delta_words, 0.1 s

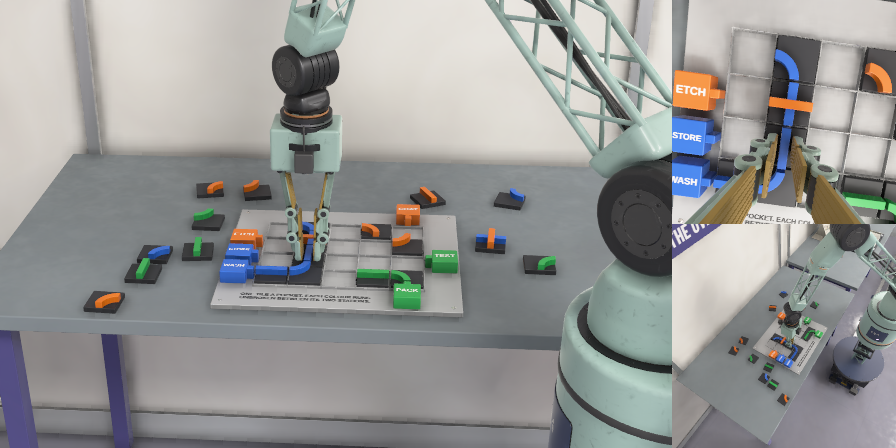R -51 880 1651, 0 100 0, 100 0 -7, 20. Base. Camera 926, 0 45 89, 100 0 0

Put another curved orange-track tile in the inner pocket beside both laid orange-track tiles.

R left 4 up 24 near 2 tipaway 0
